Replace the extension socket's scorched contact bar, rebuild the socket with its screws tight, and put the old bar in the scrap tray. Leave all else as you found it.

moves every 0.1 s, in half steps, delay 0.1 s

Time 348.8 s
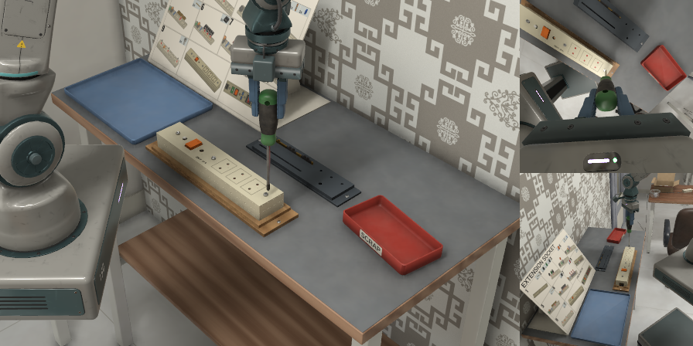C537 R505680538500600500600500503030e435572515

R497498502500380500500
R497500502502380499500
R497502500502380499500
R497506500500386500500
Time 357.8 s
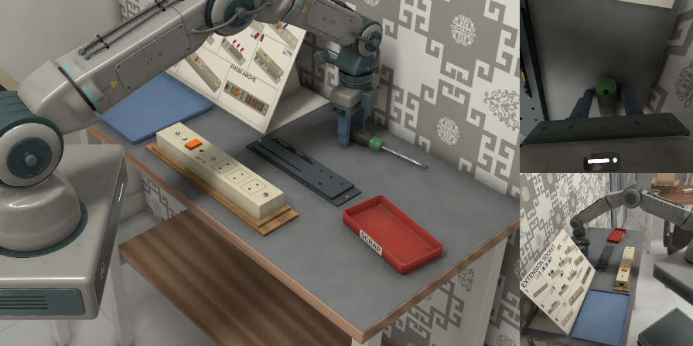C537 R547734598500600500560500580050e487632550

hold
R499490498
R499478498
R500466500
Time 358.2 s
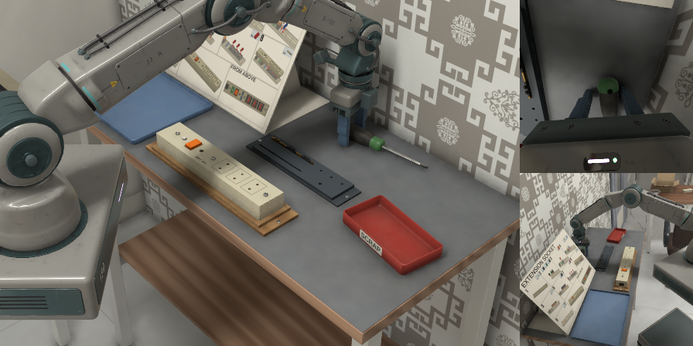C537 R547734598500600500560500580050e486632550

R500462500
R500468500
R500478500
R500490500
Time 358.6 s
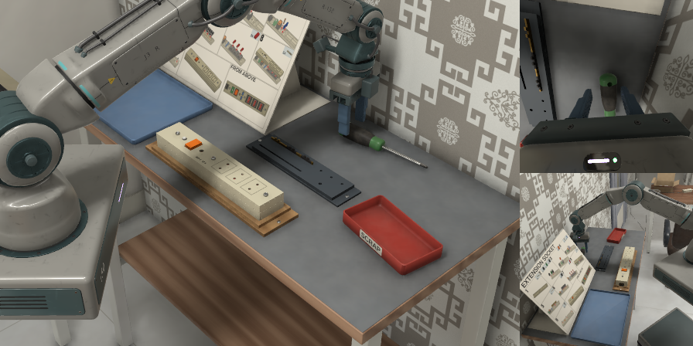C537 R547726598500600500560500580050e485627549

R500496500
hold
hold
R500492500500500500465
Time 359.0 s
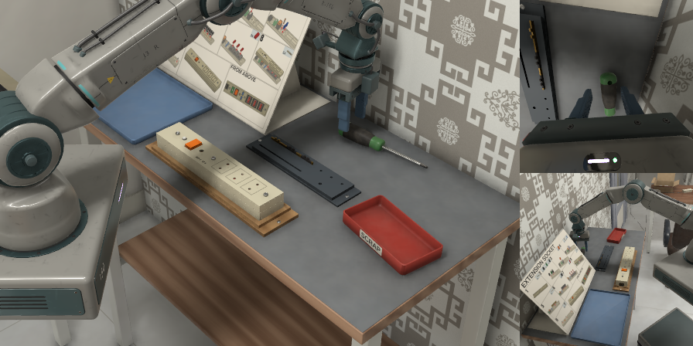C537 R547725598500600500560500580050e485627549

R499484498500504500500
R492474496500526500500
R484470492500550500500e475464506
R476474490500568500500
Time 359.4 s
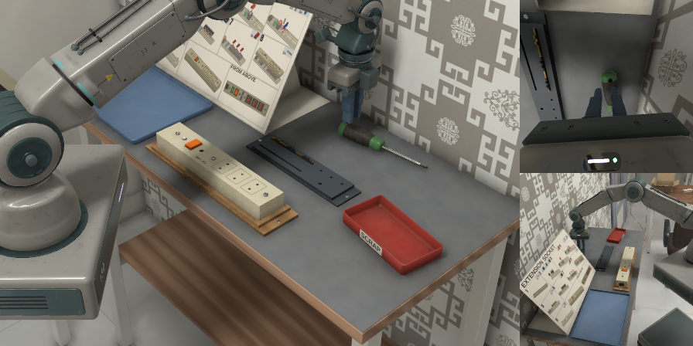C537 R546721598500600500570500572015e484624549

R475484489500576500500
R475492489500580500500
R475496489500580500500
R473496490500580500500
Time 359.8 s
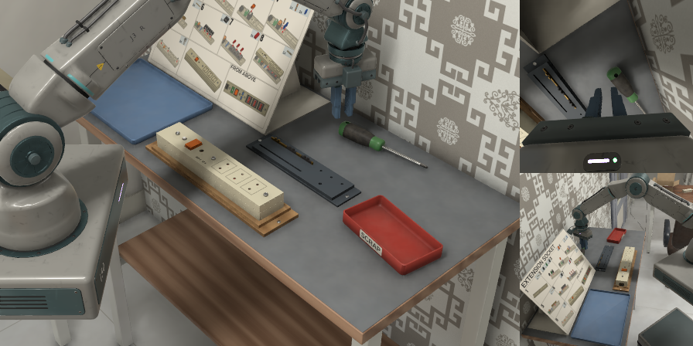C537 R541718596501600500597499525015e478617551

R474498487500582503500
R474498487500582503500
R474500487498580501500e467484519
R475500489500580500500e465484520
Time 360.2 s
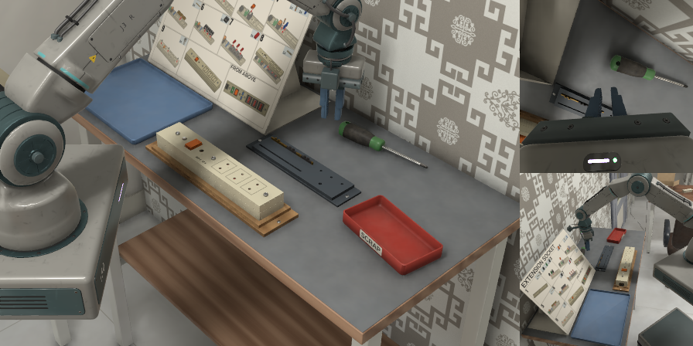C537 R535718593500600500594500467015e472612553

R475500489500580500500
R476500487500580500500
R475500489498580501500
R472500488498580501500
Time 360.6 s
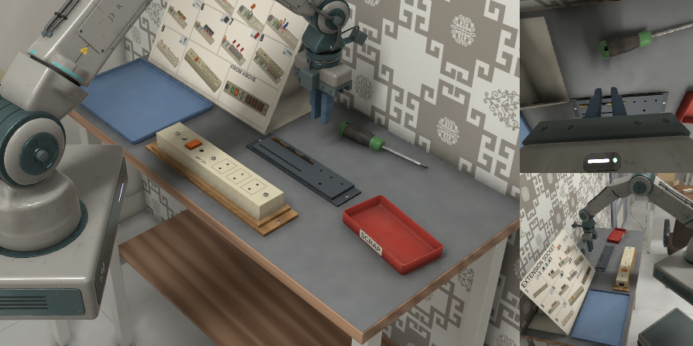C537 R530718591501600500560500420015e465609557

R474500487498580501500
R474502487500580500500
R475502489500582500500e468496520
R475504489500582500500e466498521
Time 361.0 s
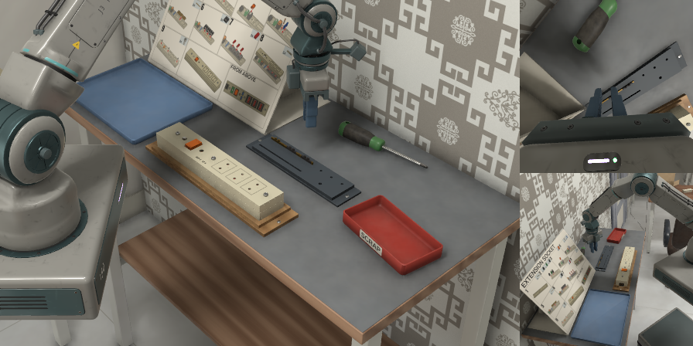C537 R525718588501600500507500400015e459607560

R475506489498580501500e471500521
R476510487500580503500e472502520
R475514489501578502500
R477522489500568500500
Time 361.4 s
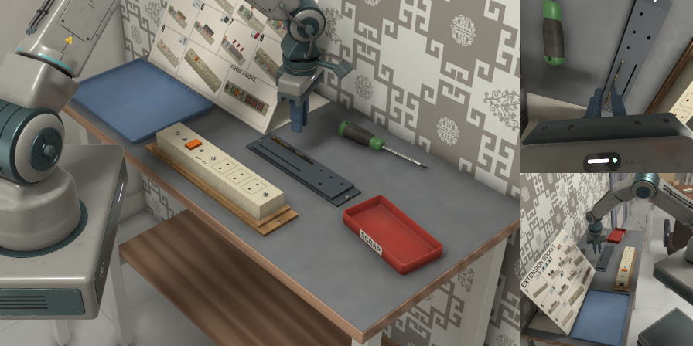C537 R519720586500600500444500417015e452607566

R481528491498554501500
R491526494498530501500
R497516500500510500500
R500506500
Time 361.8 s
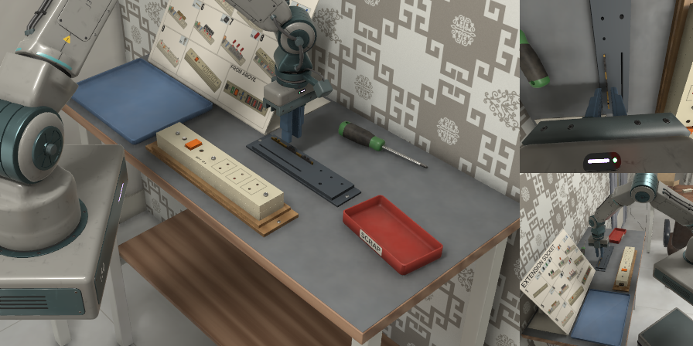C537 R516724585500600499425499434015e450609568

hold
hold
hold
R500508497
R503518493
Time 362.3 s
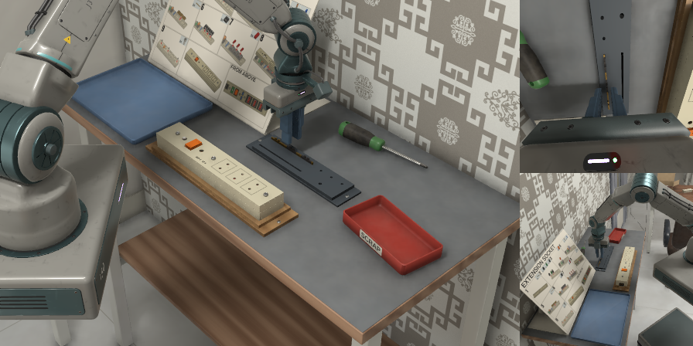C537 R516725585500600500425500434015e451609568

R503524493
R500522497
R499518498
R500512500
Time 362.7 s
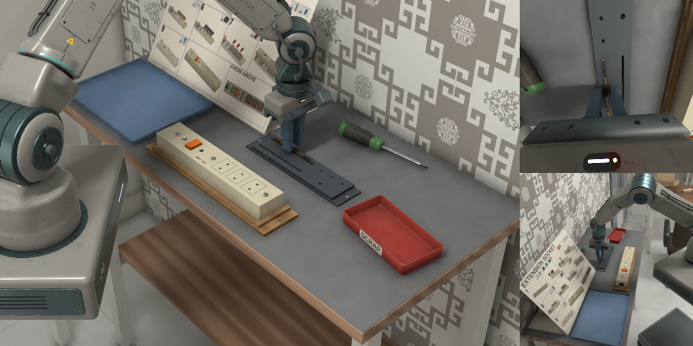C537 R517730584500600500425500433015e453612569

R500506500
R500502500
hold
hold
R500500500500502500484
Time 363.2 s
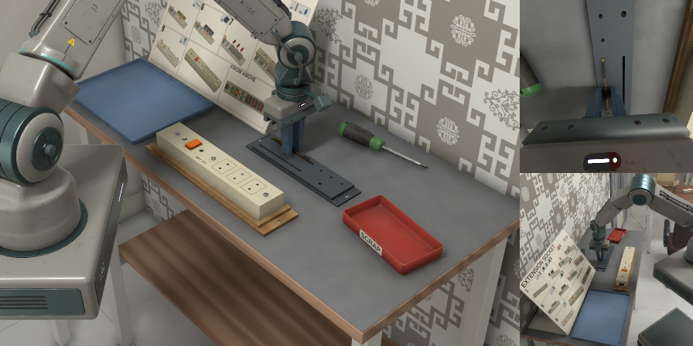C537 R517731584500600500425500433015e453612569

hold
R500500500500500500500
hold
R500492500
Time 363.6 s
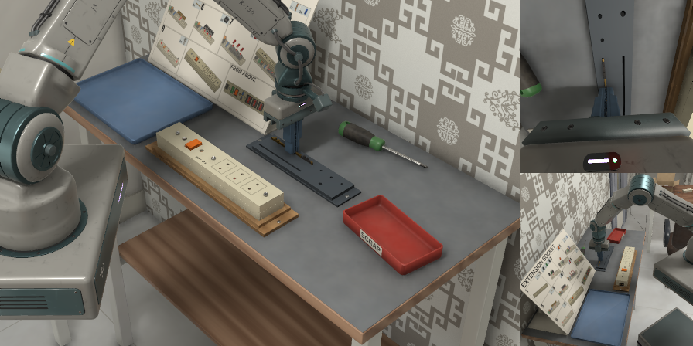C537 R517731584500600500425500434002e453612569

R500480500
R502464496
R504450492
R516446474500502500500
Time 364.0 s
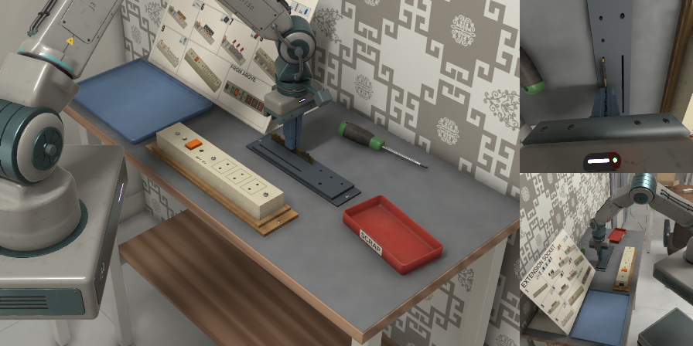C537 R517726583500600500425500434002e451608567

R534450451500504500500
R550464428500506500500e525486473
R557484418500506500500
R559496414500506500500
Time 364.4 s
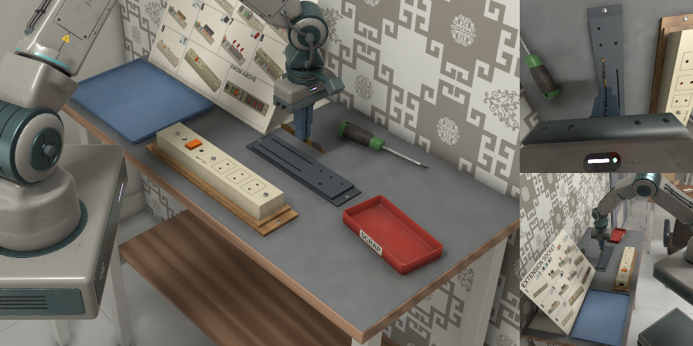C537 R524717572500600500423500436002e455605561

R562500414500506500500
R561500413500506500500
R559500414499508498500
R559500414499508498500
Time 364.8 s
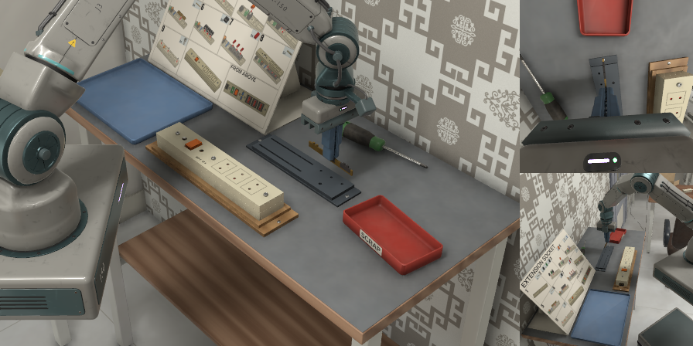C537 R536717554500600500420500440002e466606554

R559500414500506500500
R561502413500506500500
R561504413500506500500
R555518422500506500500e550534467
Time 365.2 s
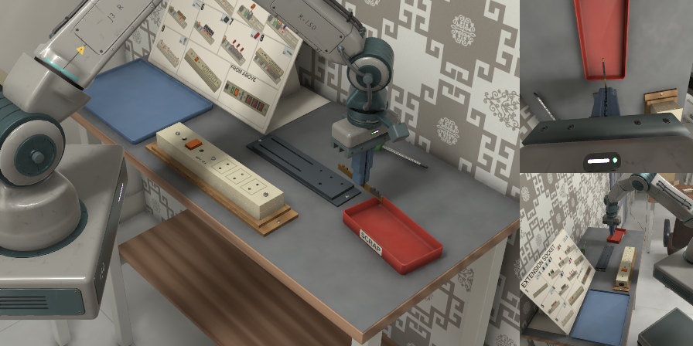C537 R548717535500600500417500444002e477610545

R546540433499506498500e550544474
R532556455e543544482
R518554477e532536490
R506542491e518524497
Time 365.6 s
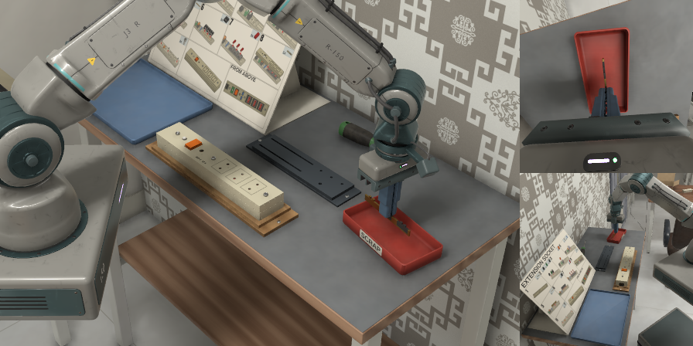C537 R556724523500600499416499447002e484617541

R502528499e510516500
R500514500e506510501
R500506500e501504502
Re500500500
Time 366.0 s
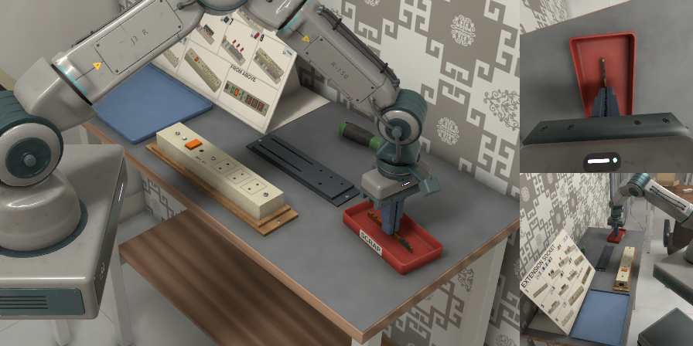C537 R557731522500600499416500446002e487621541

hold
hold
R500498500501500502528
hold
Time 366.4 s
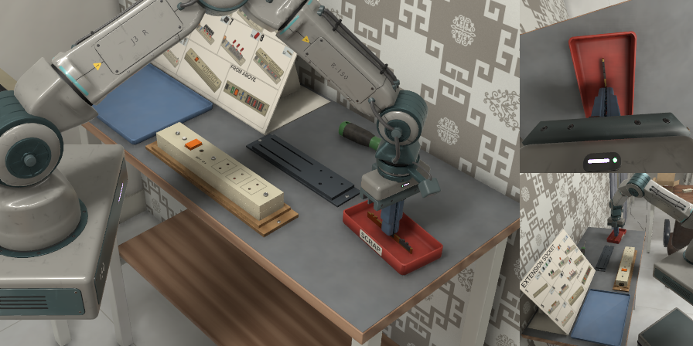C537 R557731522500600499416500446002e487621541

R500500500
hold
R500492500
R499478498
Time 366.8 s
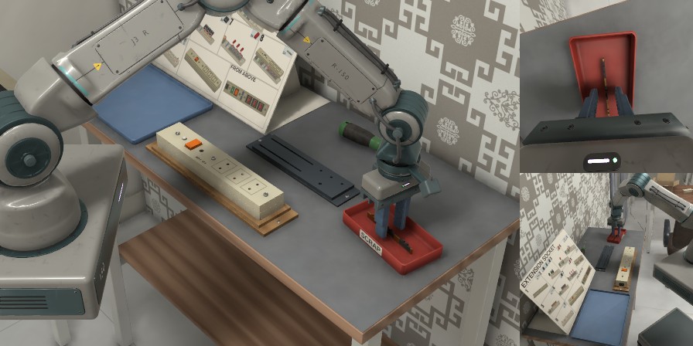C537 R557731522500600500416499446030e487621540

R499458498
R498438501
R498418501
R499406498
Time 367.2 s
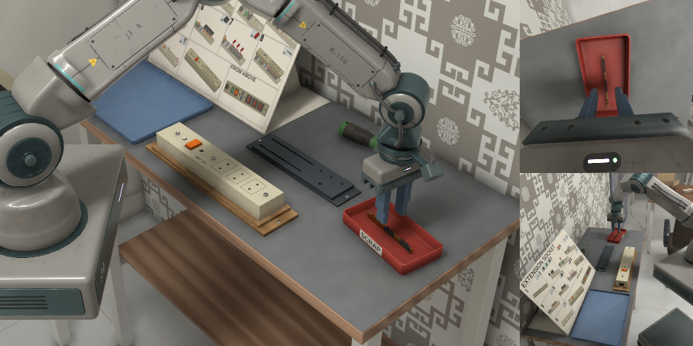C537 R557718523500600500416500446030e483614540

R500402497e469458498
R500408500
R500426500
R499448498
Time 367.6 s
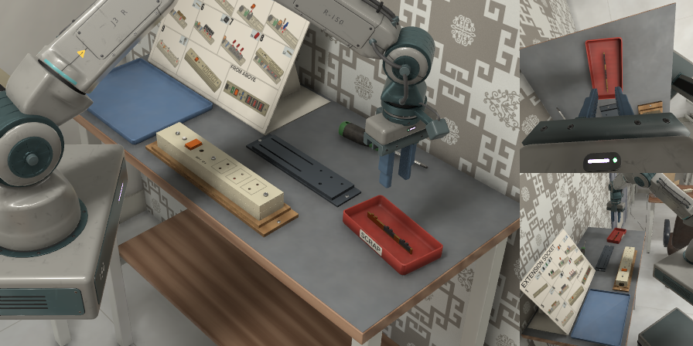C537 R557701522500600500416500446030e478607539

R500472500
R500488500
hold
hold
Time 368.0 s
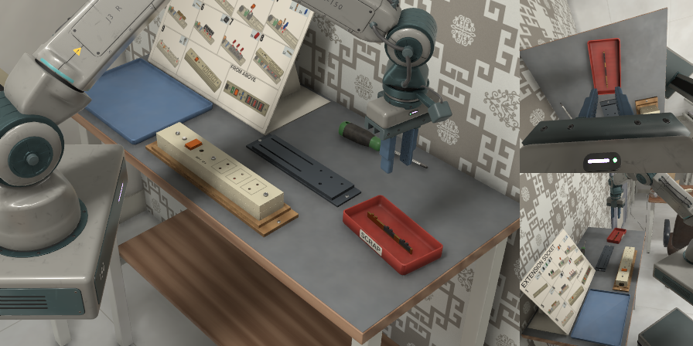C537 R557696522500600500416500446030e476604538

hold
hold
hold
hold
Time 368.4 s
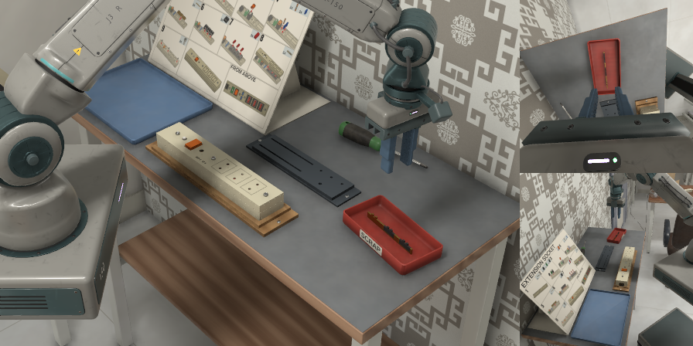C537 R557696522500600500416500446030e476604538

hold
hold
hold
hold
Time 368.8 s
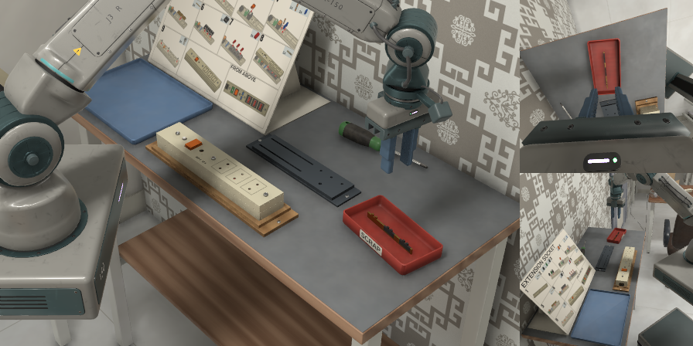C537 R557696522500600500416500446030e476604538

done
